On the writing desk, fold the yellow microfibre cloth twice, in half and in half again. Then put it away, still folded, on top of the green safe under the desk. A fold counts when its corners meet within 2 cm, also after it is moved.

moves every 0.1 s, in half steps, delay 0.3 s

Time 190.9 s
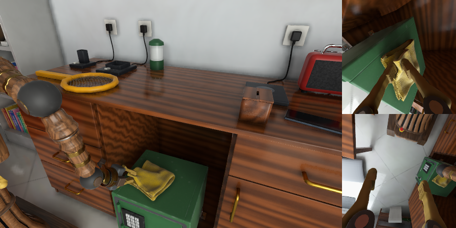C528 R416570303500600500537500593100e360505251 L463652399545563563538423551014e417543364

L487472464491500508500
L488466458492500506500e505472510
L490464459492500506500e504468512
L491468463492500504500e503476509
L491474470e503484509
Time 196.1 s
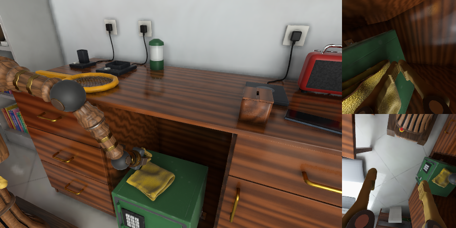C528 R416571303500600500537500593100e360505251 L478650428539556573526417549000e424549382

L500510506
L501508511
L503506511
L503504511
L503504511
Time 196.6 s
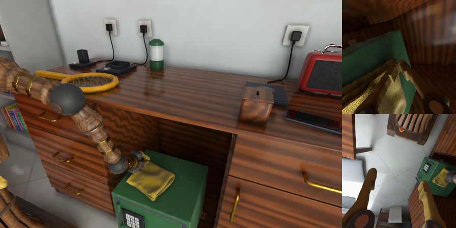C528 R416570303500600500537500593100e360505251 L476653427539556573526417549000e424552381

L503504511
L501502509
L501502509
hold
hold
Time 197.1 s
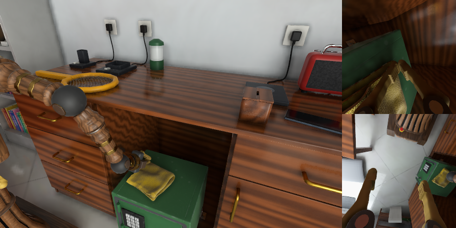C528 R416570303500600500537500593100e360505251 L477655429539556573526417549000e424554382

hold
hold
L496490499
L494484498
L495476496
L492472493498500499500
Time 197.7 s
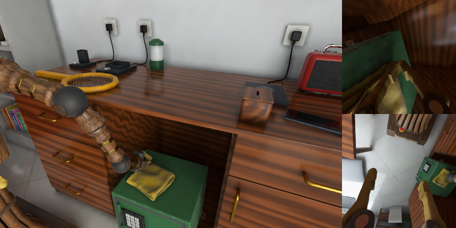C528 R416570303500600500537500593100e360505251 L478655430539556573526417549000e424555383

L490472480496502501500
L483476467492502504500
L480484453489504507500
L476490446487504508500
L476498444485504508500e499484496
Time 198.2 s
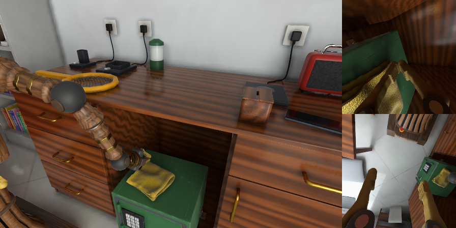C528 R416570303500600500537500593100e360505251 L477651428539557572527418551000e424550381

L477504448485504506500e501492503
L483512463490502505500e502510507
L488516477e503524511
L493520489e503538511
L495522496
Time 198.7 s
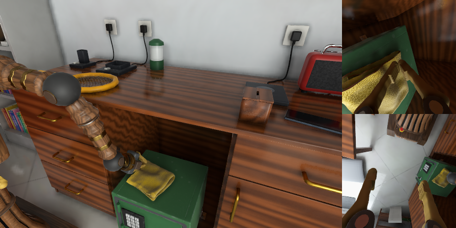C528 R416570303500600500537500593100e360505251 L473650417538566565532425557000e424543378

L496518499
L497514501
L499508502
L500504506
L499500508
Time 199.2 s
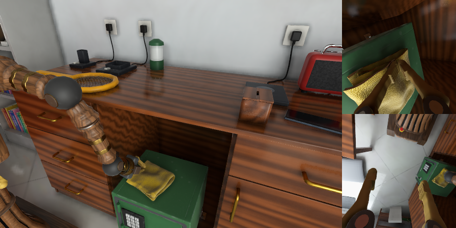C528 R416570303500600500537500593100e360505251 L472655415537567565533426558000e424546378

L501498511
L503496511
L503496511
L504496512
L503498509
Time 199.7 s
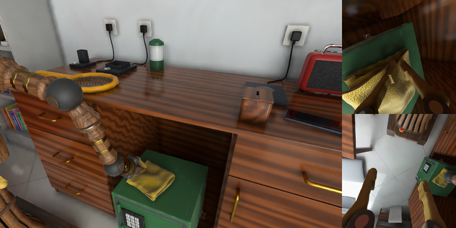C528 R416570303500600500537500593100e360505251 L473656416537567565533426558000e424547379

L503498509
L499498508
hold
L497498503
hold
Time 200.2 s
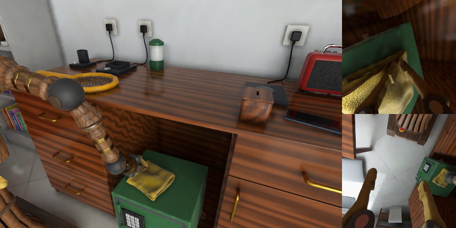C528 R416570303500600500537500593100e360505251 L474656418537567565533426558000e424547381

hold
L497500501500502500500
L499502502
L499504504
L500504506
L501502509
L501500509
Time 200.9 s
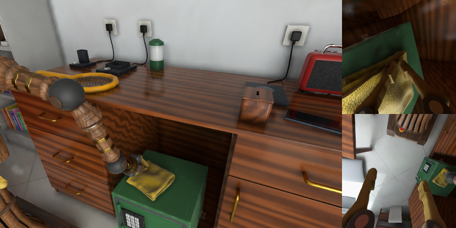C528 R416570303500600500537500593100e360505251 L475656419537567564534426558000e424548381

L501498509
L501498509
L501498509
L499498508
L498498506
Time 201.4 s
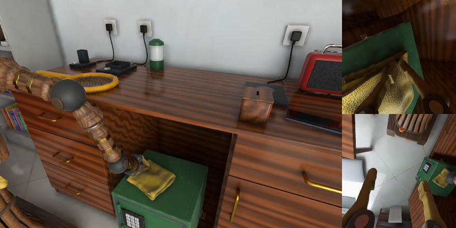C528 R416570303500600500537500593100e360505251 L475657420537567564534426558000e424549382

hold
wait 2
L496490501
L496480501
L496468499
L494460494
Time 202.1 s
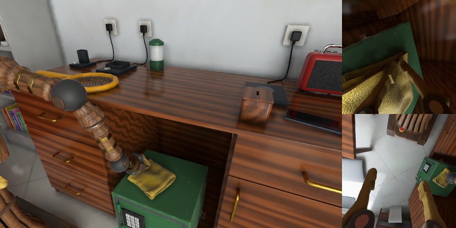C528 R416570303500600500537500593100e360505251 L476657421537567564534426558000e425549383

L479458474498502499500
L465460453496502501510
Re511514504 L450468429495504503508e488466467
L441474417494504504511
L437480410494504504500
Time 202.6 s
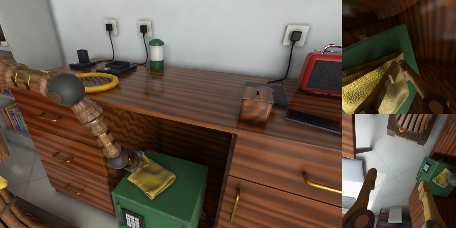C528 R416570303500600500537500593100e360505251 L475650419537567564534426558000e424541379

L437484410492504504510
L445502425492502506500
L457522444492502506511
L475536469492500506500
L487540487492500504503e510546514
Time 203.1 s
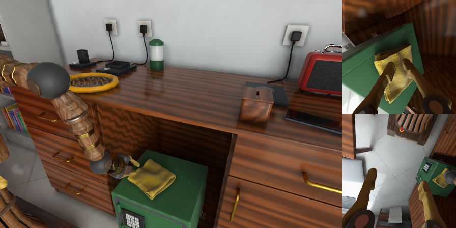C528 R416570303500600500537500593100e361505251 L464646403537571560537429560022e420533370

L494534500e514544521
L499528504
L499516504
hold
hold
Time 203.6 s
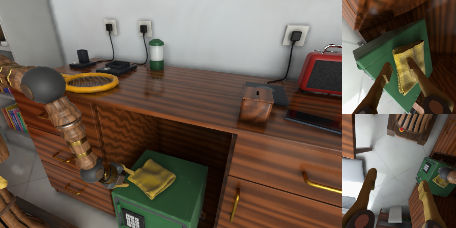C528 R416570303500600500537500593100e360505251 L459652396535575556540434564034e419537368

hold
L501504509
L505508516
L508510521
L508508521498500499497
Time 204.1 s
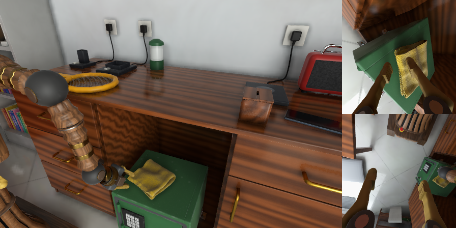C528 R416570303500600500537500593100e360505251 L460654396535575556540434564034e420539369

L507504517500500500500
L506500515503500499500
L501494509508500494500
L499488504511500491494
L496486499514502490500
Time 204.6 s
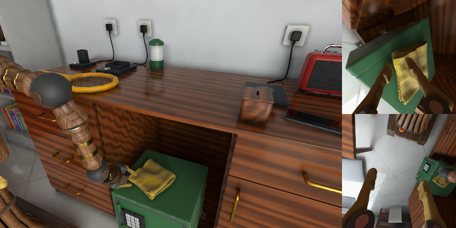C528 R416570303500600500537500593100e360505251 L462656400535575556540434564031e421541371

L496486499514502490495
L497486501516500490500
L499486502516500490490
L499488504513500492494
L499490504511500493500
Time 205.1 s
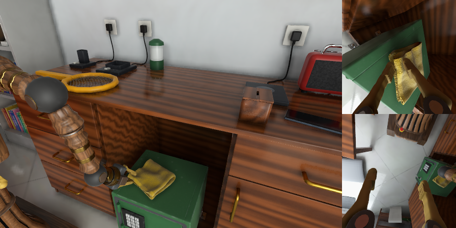C528 R416570303500600500537500593100e360505251 L462655400539568561536427558020e419543368

L499492504508500494500
hold
hold
hold
hold
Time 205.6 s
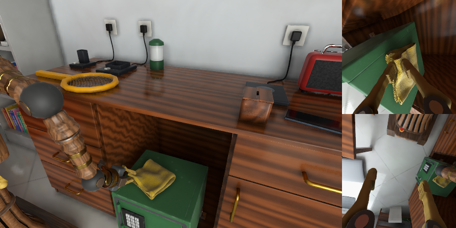C528 R416570303500600500537500593100e360505251 L462653401542561567532421552014e417545365

hold
L497500501490500505500
L499502504479500512500
L500504506471500518500e532470557
L498506506466500520500
L499508504466500520500
L497508503468500521497
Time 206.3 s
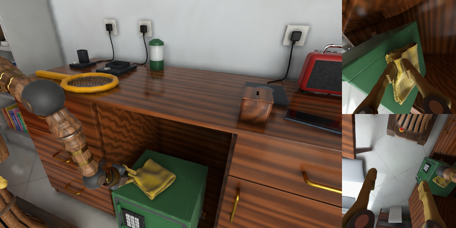C528 R416570303500600500537500593100e360505251 L463653401540566563535425556014e418544366

L497510501470500520500
L496510501474500517497
L496510501477500512500
L496508501482500509500
hold
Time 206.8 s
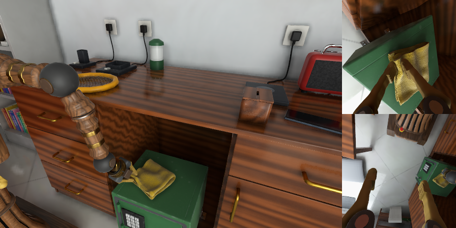C528 R416570303500600500537500593100e360505251 L463655402528584546545446571010e423536378

hold
hold
hold
hold
L493498502501502498497
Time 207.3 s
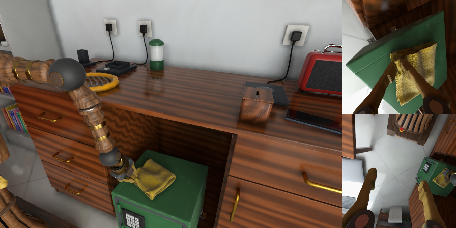C528 R416570303500600500537500593100e360505251 L463657402524589538547455576010e426534385

L493496502
L495492503
L497488503
L498486506
L499488508
L503492511
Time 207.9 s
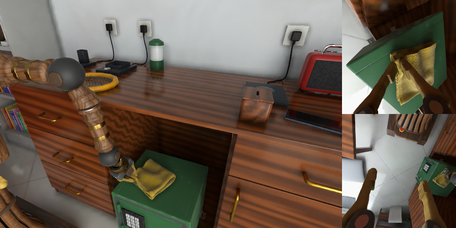C528 R416570303500600500537500593100e360505251 L463656402524589538548455575009e426534385

L502496513
L502500513
L501506509
L498510506
L497510503
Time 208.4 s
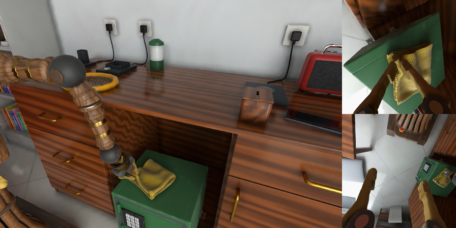C528 R416570303500600500537500593100e360505251 L464655403524589538548455575009e426532386

L495508503
hold
hold
L496500501
hold
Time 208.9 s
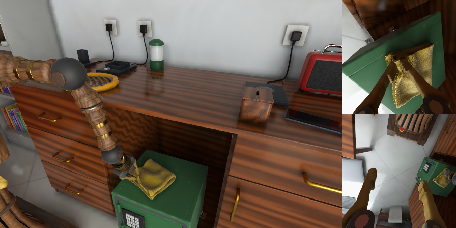C528 R416570303500600500537500593100e360505251 L465657404524589538548455575009e426534387

hold
L496500501
L494502500497500501500
L494502500495500503500
L492500498494500504504
L492498498492500504500
L493498496492500504503
L491498495492500504500
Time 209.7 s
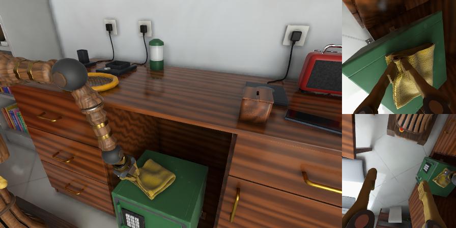C528 R416570303500600500537500593100e360505251 L464657404524590537548456576009e426535387

L491498495492500504507
L492498498492500504500
L492498498
hold
L494498498
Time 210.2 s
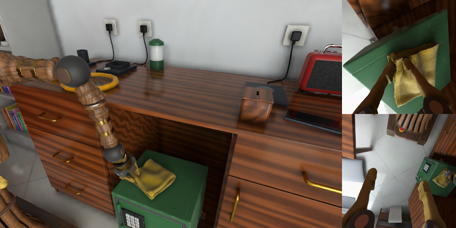C528 R416570303500600500537500593100e360505251 L464657403520592533549461578023e427534391

hold
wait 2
L494496498
L494492498501500498505
L493486496506500496500e500510494
L492482498511500491507e497512476
